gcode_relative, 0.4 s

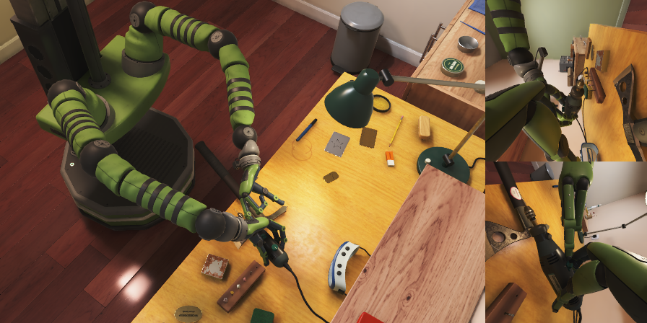R 904 -397 858, 60 -12 -79, 22 97 2, 45, tips 16 12 149, 24 72 145, 6 73 145. L 849 -293 870, 85 -25 -47, 12 95 -30, 84, tips 15 28 141, 15 -110 144, 7 -33 81. Camera 1060 -940 2118, -24 51 -82, 89 46 2

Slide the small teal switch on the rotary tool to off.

T1 G91 G1 X0.0 Y0.0 Z0.0 A0.0 B0.0 C0.0 S30.7
T2 G91 G1 X13.1 Y-4.8 Z-6.0 A0.0 B0.0 C0.0 S84.9
